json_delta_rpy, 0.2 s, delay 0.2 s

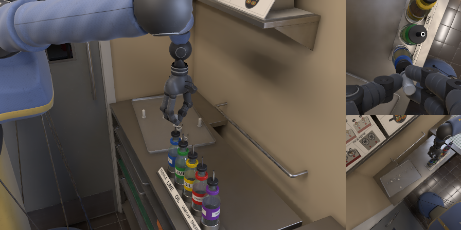R 591 -311 274, -5 -2 -100, -95 -30 5, 1, tips 0 -11 176, 15 12 178, -15 14 178. Base. Camera 197 -1327 919, 30 81 -50, 94 -35 0

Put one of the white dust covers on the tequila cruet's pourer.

{"arm": {"position": {"x": 0.6, "y": 0.2, "z": -4.8}, "grip": 0.00}}
